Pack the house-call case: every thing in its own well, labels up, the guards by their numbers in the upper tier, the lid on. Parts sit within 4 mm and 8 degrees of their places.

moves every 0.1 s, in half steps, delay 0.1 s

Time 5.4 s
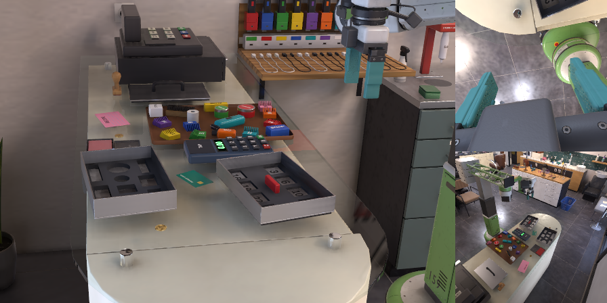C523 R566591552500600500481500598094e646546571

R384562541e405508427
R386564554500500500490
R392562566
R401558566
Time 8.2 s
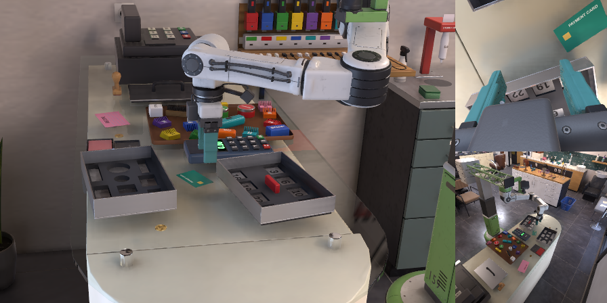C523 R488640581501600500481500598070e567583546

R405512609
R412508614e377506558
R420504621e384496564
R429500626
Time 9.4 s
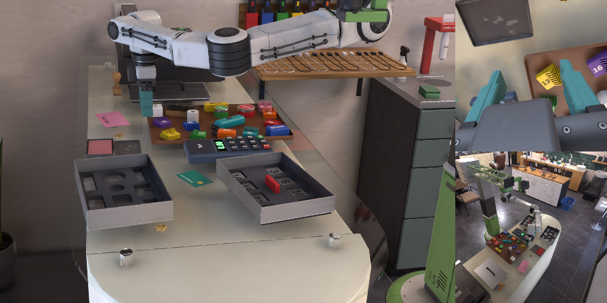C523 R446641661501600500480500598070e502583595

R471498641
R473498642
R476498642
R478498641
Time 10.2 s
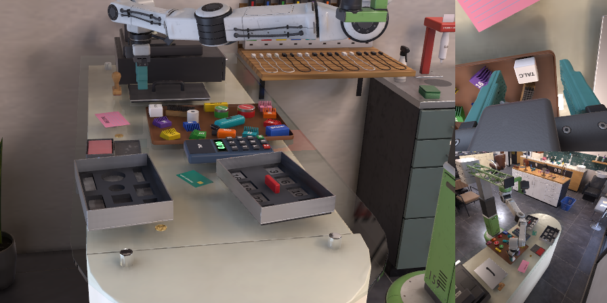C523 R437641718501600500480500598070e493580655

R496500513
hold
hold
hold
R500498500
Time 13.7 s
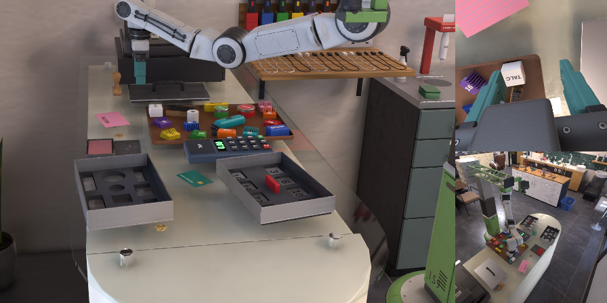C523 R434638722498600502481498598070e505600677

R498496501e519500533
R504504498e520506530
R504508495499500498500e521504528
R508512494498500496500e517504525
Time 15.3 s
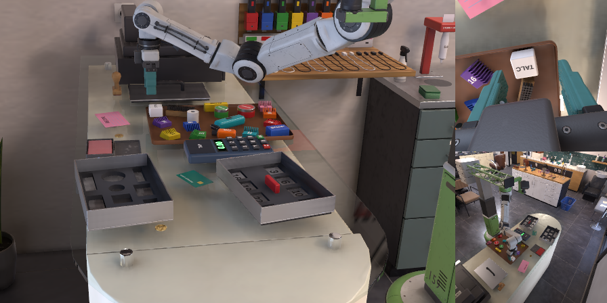C523 R445646715500600500481500598062e520612689

Re517510511
R501500497
hold
hold
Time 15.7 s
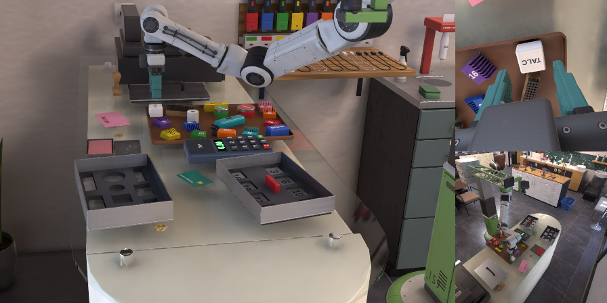C523 R447647714500600500480500598054e525617692

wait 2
R500508500
R502518499500502500500
R502530499
R500538500
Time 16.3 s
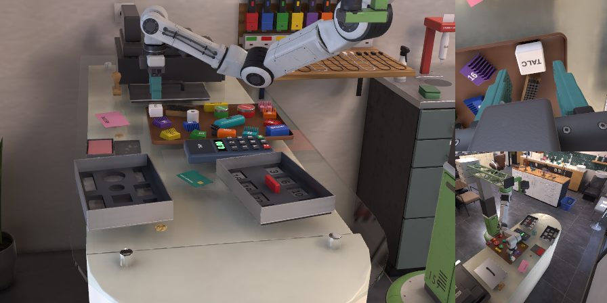C523 R448649714500600500480500598054e526617691

R500542500
R500538500
R500530500
R502520499500500500481
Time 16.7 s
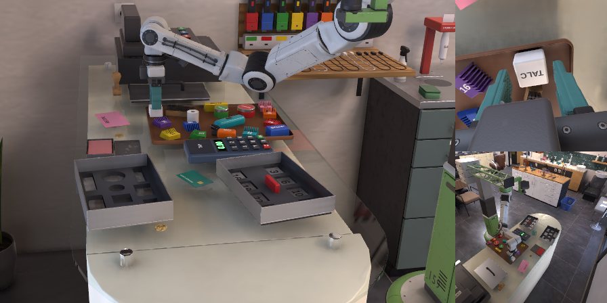C523 R447657714500600500481500598054e527620690

hold
R500502500
hold
hold
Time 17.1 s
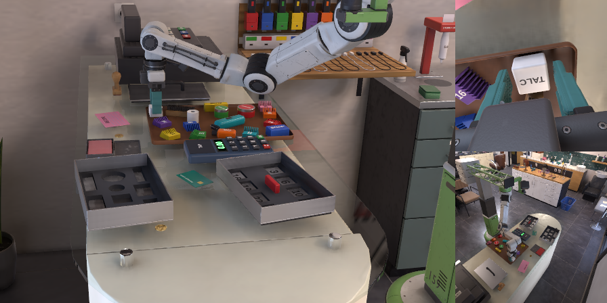C523 R448660714500600500481500598051e527621689

hold
hold
hold
R500482500500500500495
R500462500
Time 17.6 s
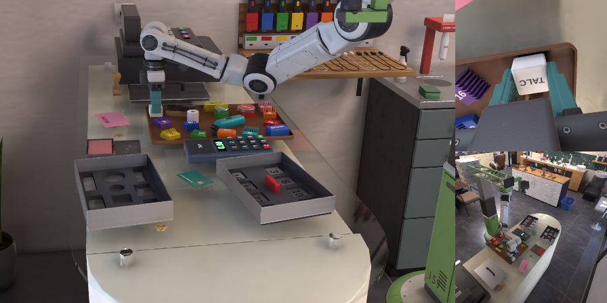C523 R448660714500600500481500598039e527621689

R500440500
R501432497500498500500e493474517
R499442480500486500500e502472526
R500460455500472500500e508476529
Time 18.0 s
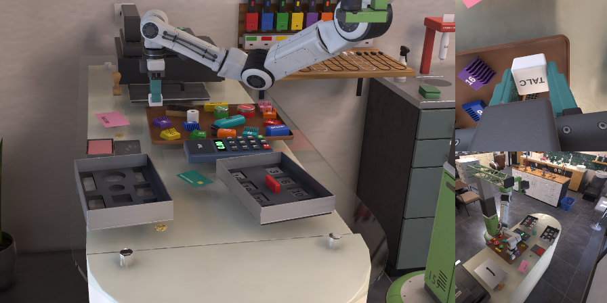C523 R447649713500600500480500598039e526617691

R499480411500446500500e513490520
R498494373499422498500e509492513
R495500354499410498500e501476520
R495498354498408501500e491452527
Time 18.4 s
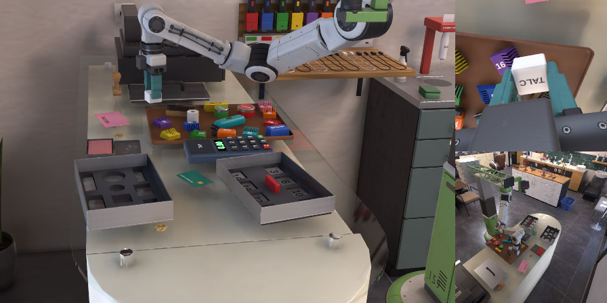C523 R447644696500600501446499584039e528614696

R496498352497408499500e479432524
R498498351497408499500e462416513
R498500351497408499500e453428491
R496498352498408501500e445456463
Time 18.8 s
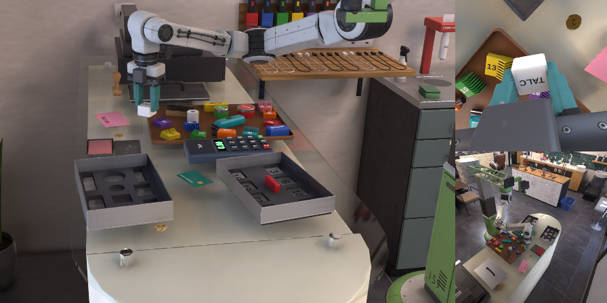C523 R446644665500600501405500532039e523601700

R495498350498408501500e440476443
R496498352498408501500e439482433
R496498352498408501500e441484424
R495498354500408500500e444482416
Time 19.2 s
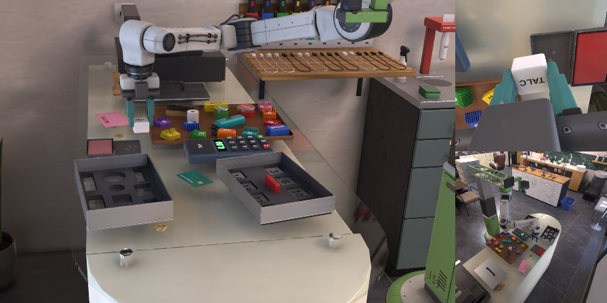C523 R446644634500600500406500466039e511594690

R497500353500408500500e446482407
R497498353498408501500e449478400
R497498353498408501500e454478393
R495498354498410501500e462478385
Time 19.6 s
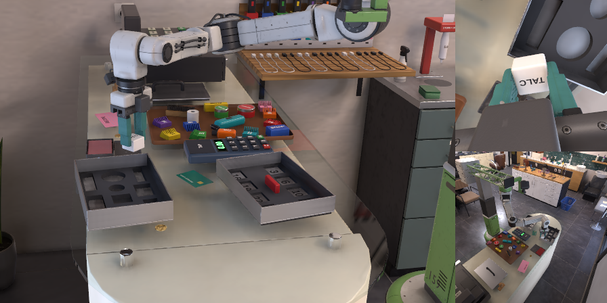C523 R445644603501600500448500414039e499590670

R497498353498410501500e469478377
R496500360499412503500e479482376
R497514394499432503500e492502401
R498528434498458501500e502520434
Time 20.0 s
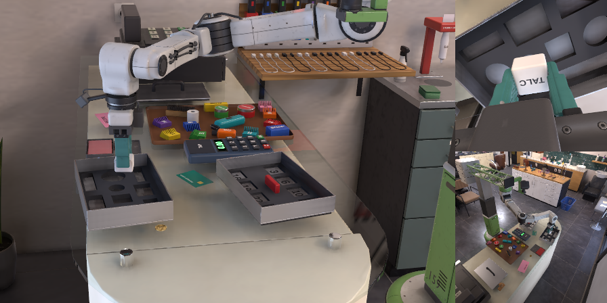C523 R444644572501600500512500401039e492585644

R499534471500480500500e506524468
R500528491e503512489
R501518502e503510501
R499504503e502504504
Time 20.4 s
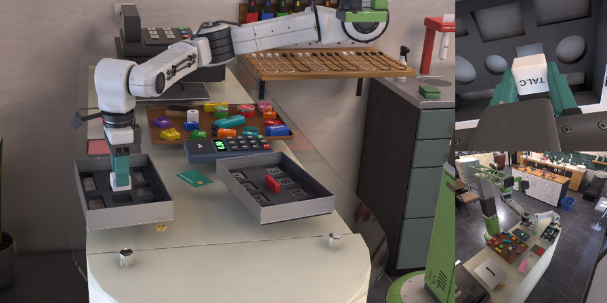C523 R444650563500600500531500405039e493589634

Re501500502
hold
hold
hold
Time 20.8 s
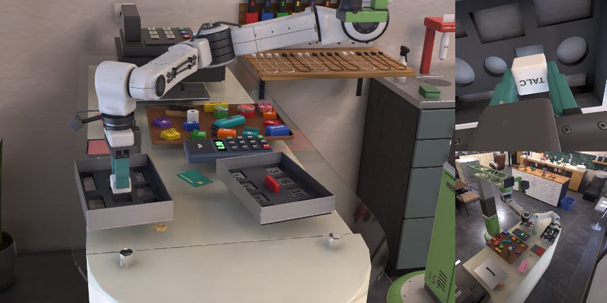C523 R444651563500600500531500405039e493589634

hold
hold
R501498502
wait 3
R502510499
R502522499
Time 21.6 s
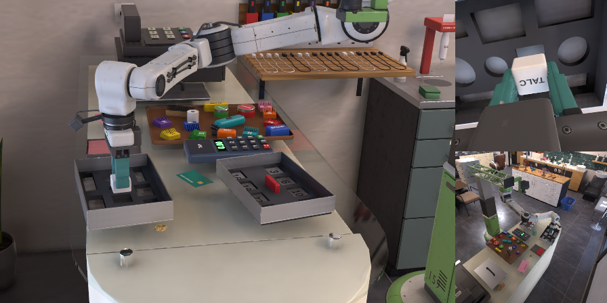C523 R444651564500600500531500405039e493589634

R502532499
R500532500
R503528501
R501518502498500501510
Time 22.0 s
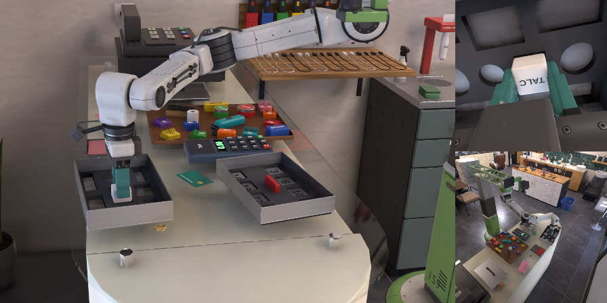C523 R444658563500600500531500405039e494592634

R500510500500500500507
hold
R502500499
hold
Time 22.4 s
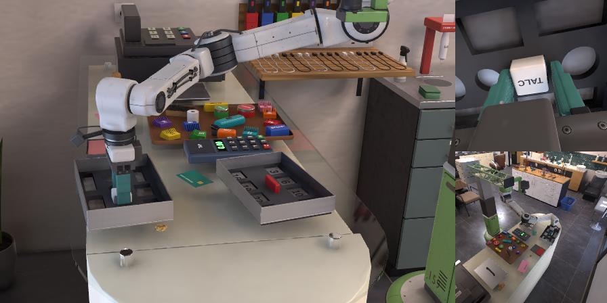C523 R444660563500600500531500405049e494594633

hold
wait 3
R500482500
R500462500
R500444500e494470510
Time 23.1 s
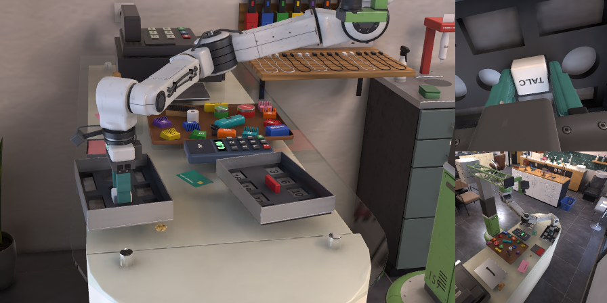C523 R444659563501600500531500405046e494593634

R502442504498500501497e489464514
R512460519500502500500e495482530
R523484540500506500500e502504553
R542498577500510500500e512518597
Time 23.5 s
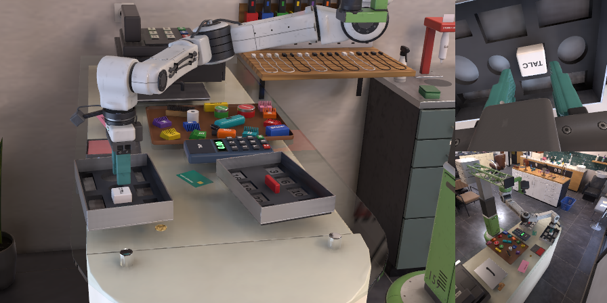C523 R445648565500600500531500405043e492588637

R561502615500512500500e523524634
R570502633500514500500e537524647
R573500634499514498500
R573500634501516497500
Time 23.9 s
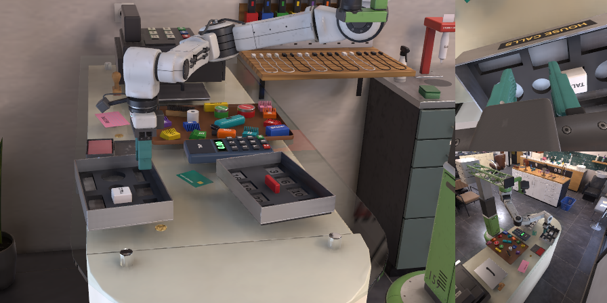C523 R456648586499600500522500403043e497592662

R573500634502516499500
R574500633502514499500
R572500632501514497500e591504617
R573500634501516497500
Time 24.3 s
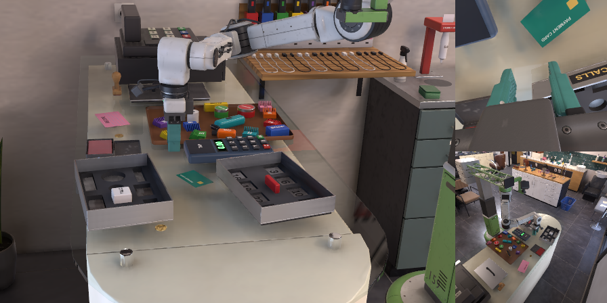C523 R471648614499600500512500401043e512597690

R573500634501516497500
R573500634502514499500
R572502632502514499500
R571500635500514500500
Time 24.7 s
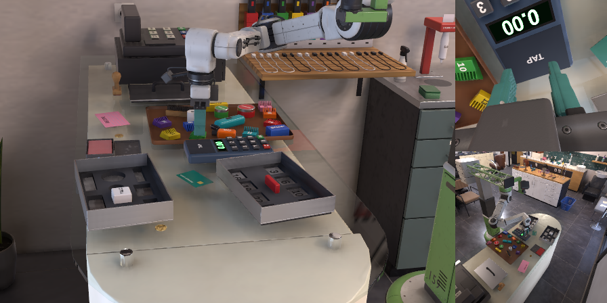C523 R486648642499600500501500400043e536597712

R570502628499514498500
R554510596501512497500
R533520560
R515516529502502499500
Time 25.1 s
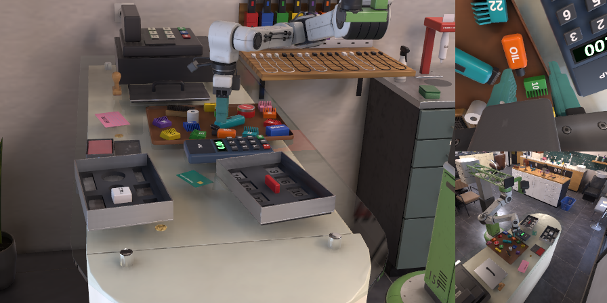C523 R500649667500600499491499400043e565597724

hold
hold
hold
hold
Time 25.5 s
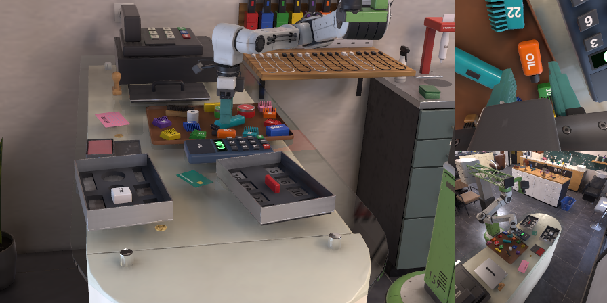C523 R502651670500600500490500401043e569597725

R500512500
R500524500
R500534500
R500536500
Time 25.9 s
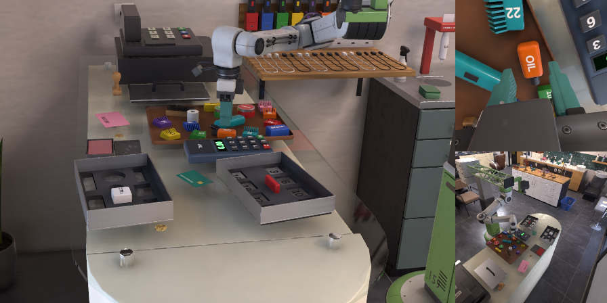C523 R502653670500600500490500401043e569598724

R500532500
R500522500500502500482
hold
R500502500
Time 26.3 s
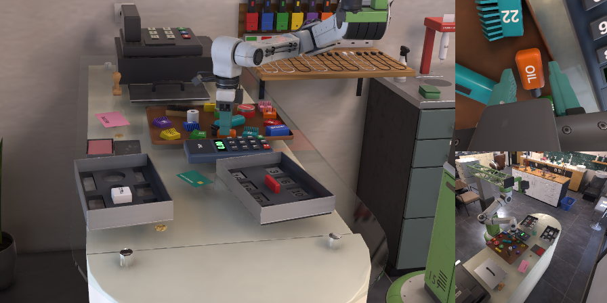C523 R502660670500600500489500401043e570602723

hold
hold
hold
hold
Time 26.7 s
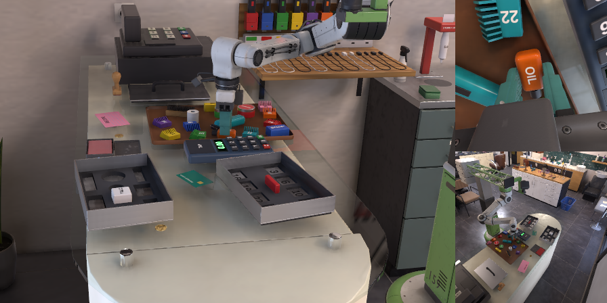C523 R502660670500600500489500401029e570602723

R500498500500500500495
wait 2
R500500500
hold
R500490500
R500474500
R497454490500502500500
R492436475500506500500
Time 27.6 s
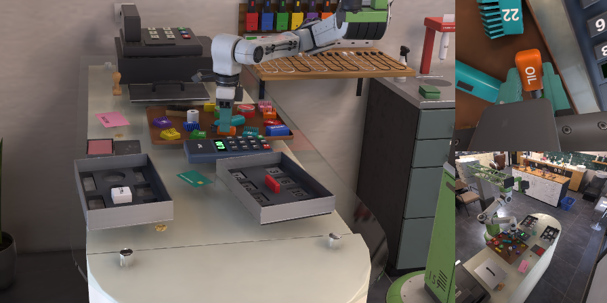C523 R502657670500600500489500401029e570601723

R483436444500516500500
R468452406500526500500e394466482
R459472380500534500500e367470464
R455486372500536500500e365494443
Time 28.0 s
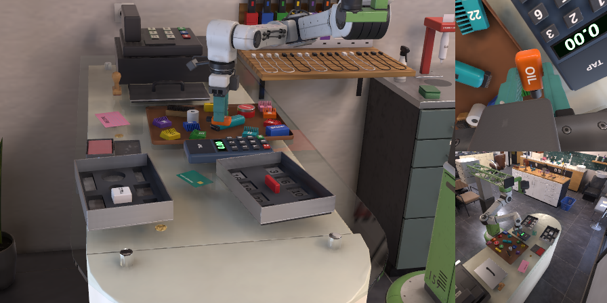C523 R497645656500600501475501403029e556595722

R458496373498536501500e378514428
R458500373498536501500e380488424
R458500373498536501500e386478417
R456500374498536501500
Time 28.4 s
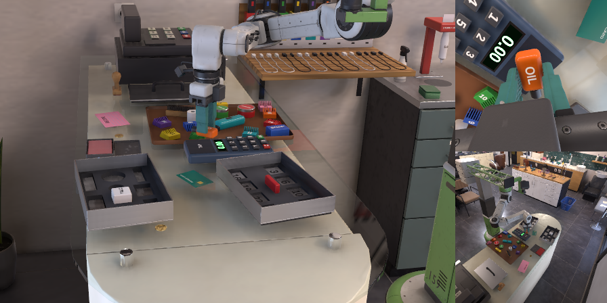C523 R488644629500600500451500413029e528593708

R456500374498538501500
R456498374500538500500
R458498373500536500500
R458498373498536501500e438498383
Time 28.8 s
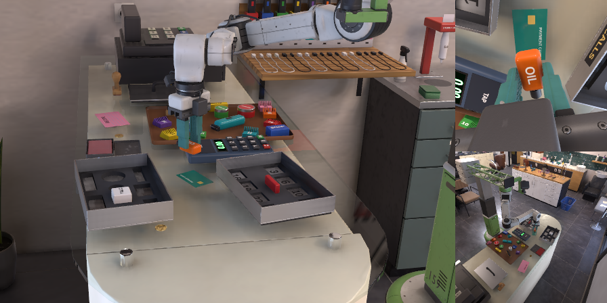C523 R478644602501600500429501429029e508593686

R456500374499536503500
R454498375499536503500
R456500374498536501500
R457498376498536501500
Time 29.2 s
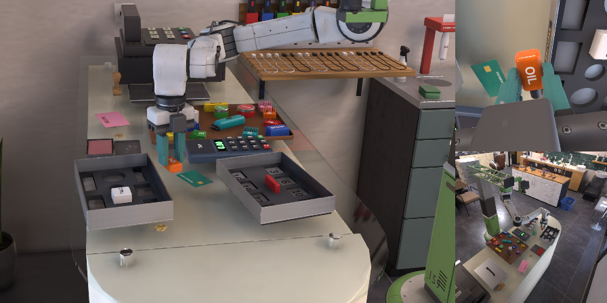C523 R469644575500600500413500450029e497593660

R462498394501532502500e486484388
R472498427501522502500e492484419
R483506462498512501500e499498458
R493522486e503510487
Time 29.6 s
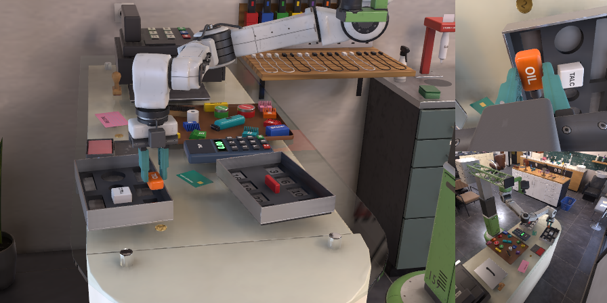C523 R463644555500600501405501468029e493591636

R497532499
R499530503
R499520503
R501510502501500502500
